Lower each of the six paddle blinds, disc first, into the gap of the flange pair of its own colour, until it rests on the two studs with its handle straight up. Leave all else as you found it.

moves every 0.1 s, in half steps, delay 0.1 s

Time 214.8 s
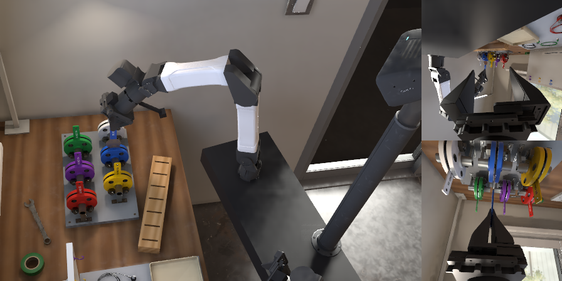C551 R463797491443581486523500403002 L567809387434546560440516422075

hold
hold
R488528503503500503500
R482542507507498505500
R482560507508496508500
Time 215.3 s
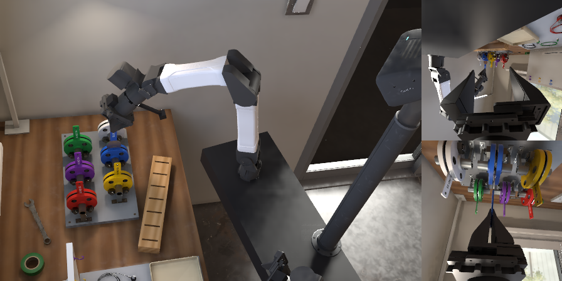C551 R463798491443581487523500403002 L567809387434546560440516422075

R484574506
R490578504507498505500
R494576504506498502500
R504570502504498495500
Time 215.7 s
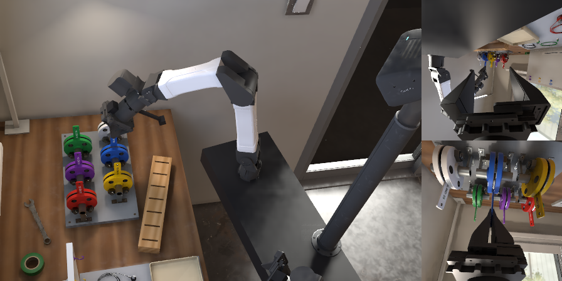C551 R464807491444582487523500403002 L567809387434546560440516422075

R513564499504498491500
R506544501502498494500
R502530501503498497500
R502526501
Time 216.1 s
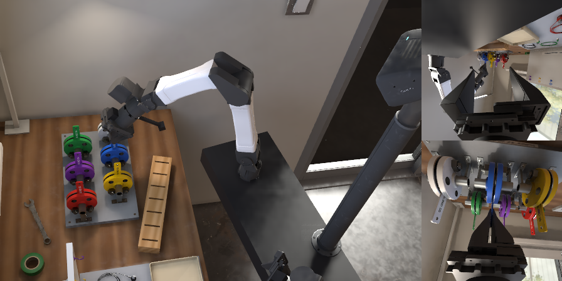C551 R464812492444582487523500403002 L567809387434546560440516422075

R502524501
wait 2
R502518501503500499530
R502514501
R500512500
hold
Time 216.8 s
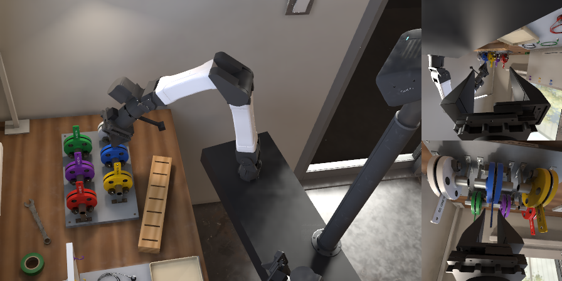C551 R464812492444582487523500403032 L567809387434546560440516422075

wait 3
R516476503500498500500
R531440504498496499500
R553402507497496497500
R569368507
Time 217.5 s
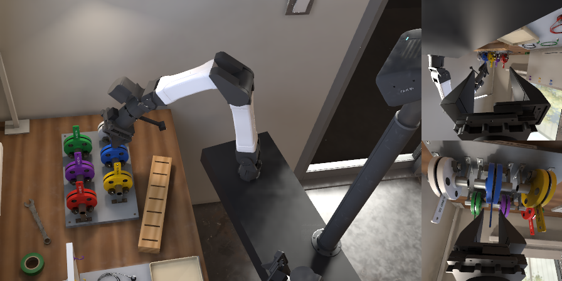C551 R465811492445583487523500403032 L567809387434546560440516422075

R563354511
R551362509498496504500
R540394504498496504500
R530430500497498501500
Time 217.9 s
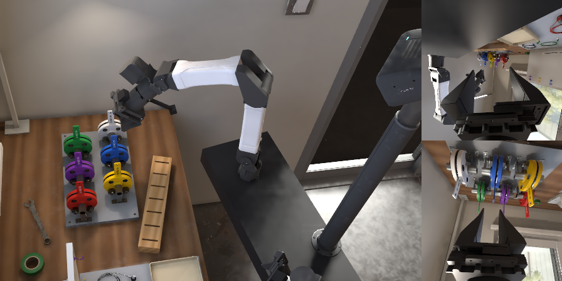C551 R471792494442581488523502403032 L567809387434546560440516422075

R525458498
R517474496496498498500
hold
hold
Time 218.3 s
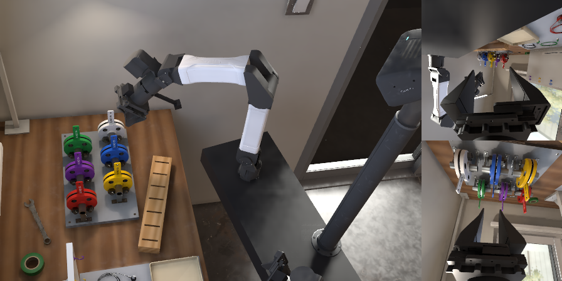C551 R474788494443581487523500403032 L567809387434546560440516422075

R502474501
hold
hold
hold
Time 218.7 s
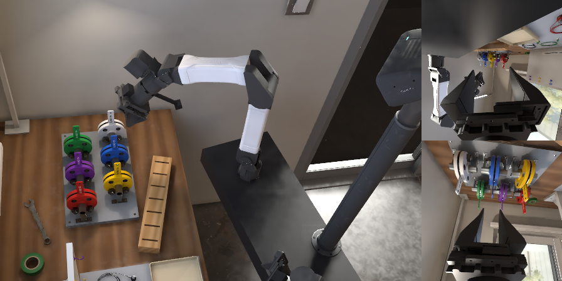C551 R475789494444582487523500403032 L567809387434546560440516422075

hold
hold
hold
hold
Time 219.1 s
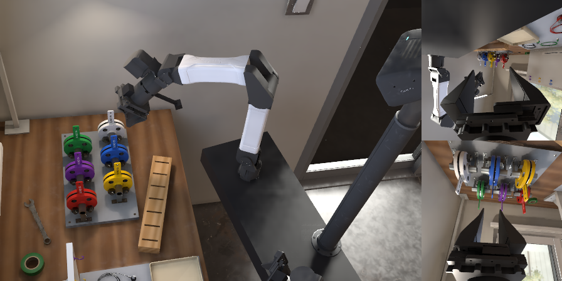C551 R475789494444582487523500403032 L567809387434546560440516422075

done
